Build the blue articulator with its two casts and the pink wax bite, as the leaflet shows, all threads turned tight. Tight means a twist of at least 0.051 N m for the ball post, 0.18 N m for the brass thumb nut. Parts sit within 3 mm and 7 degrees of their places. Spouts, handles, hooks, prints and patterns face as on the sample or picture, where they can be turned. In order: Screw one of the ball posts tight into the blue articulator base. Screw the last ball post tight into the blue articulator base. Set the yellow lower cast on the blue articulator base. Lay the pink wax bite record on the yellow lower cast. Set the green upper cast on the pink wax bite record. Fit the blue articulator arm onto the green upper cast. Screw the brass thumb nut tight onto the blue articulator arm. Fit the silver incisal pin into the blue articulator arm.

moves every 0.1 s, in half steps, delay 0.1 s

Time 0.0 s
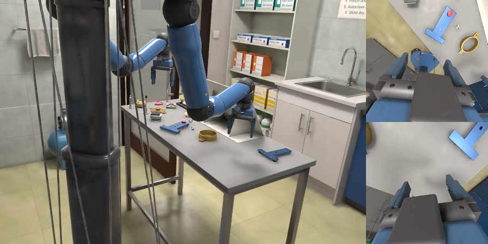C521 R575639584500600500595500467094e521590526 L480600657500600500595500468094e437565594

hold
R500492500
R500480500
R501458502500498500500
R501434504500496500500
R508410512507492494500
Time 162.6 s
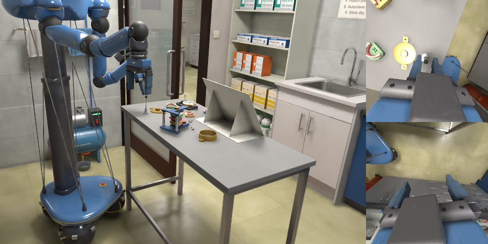C521 R462583555500600500575500434094e404546605 L451634732527591467423500436028e369622767

L500528500
L500518500
L500508500
L500502500
hold
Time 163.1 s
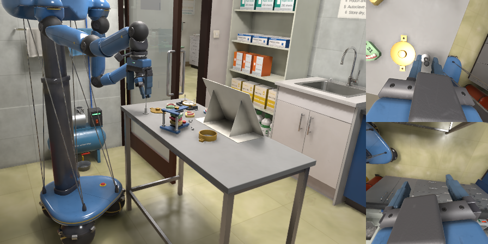C521 R462583555500600500575500434094e403546605 L451640732527591467423500436028e366622767

L500500500500500500472
hold
hold
hold
hold
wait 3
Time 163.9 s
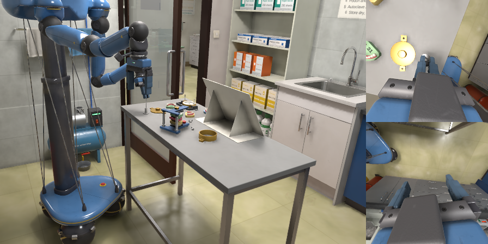C521 R462583554500600500575500434094e403546605 L451640732527591467423500436011e366622767

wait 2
L498486501
L500470500
L504446499
L510430491500498500500
L544436464500492500500
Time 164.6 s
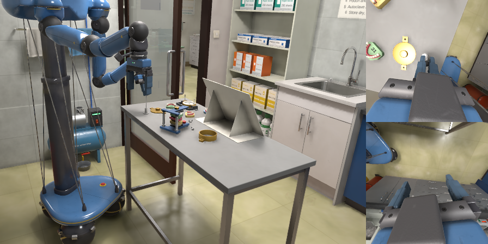C521 R462583555500600500575500434094e403546605 L452633732527591467423500436011e370622766

L577452436500488500500
L591460424500488500500
L592462422500486500500
L592462423500486500500
L591462424500486500500
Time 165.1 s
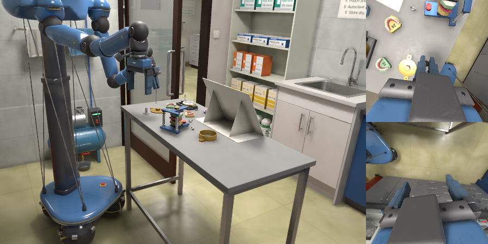C521 R462584554500600500575500434094e404546605 L471619716530591471430500428011e398619756

L591462424500486500500
L592464423499484498500
L592468423499484498500
L591474426499486498500
L583484433499488498500
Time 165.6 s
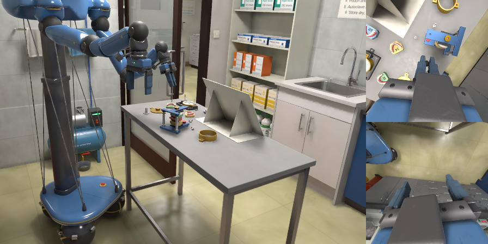C521 R462583555500600500575500434094e403546605 L497609694533591476441500419011e422604739

L567494445499490498500
L543508467499494498500
L519518486498496501500
L506514498
L502504501499500498500
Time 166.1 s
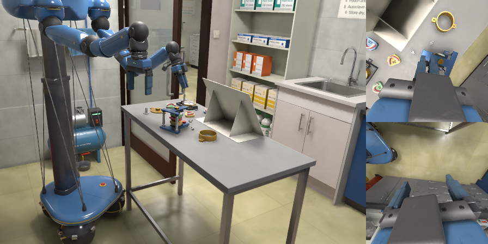C521 R462584554500600500575500434094e403546605 L512608681535591479447500415011e431593730

hold
hold
L503502497503500503500
L507504494504500505500
L505506496
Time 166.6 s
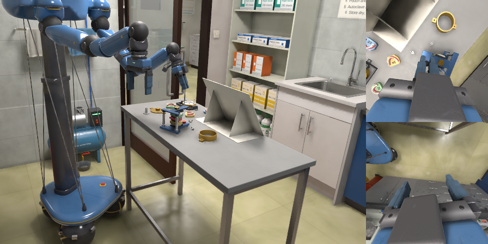C521 R462583555500600500575500434094e403546605 L513610681535591479448500415011e432593730

L502506499
L499506502
L498506501
L500506500
L498510501
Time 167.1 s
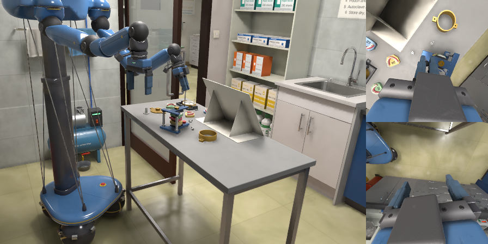C521 R462584554500600500575500434094e404546605 L513611680534592480448500415011e432592730

hold
hold
L500498500
hold
L500500500
L498510501
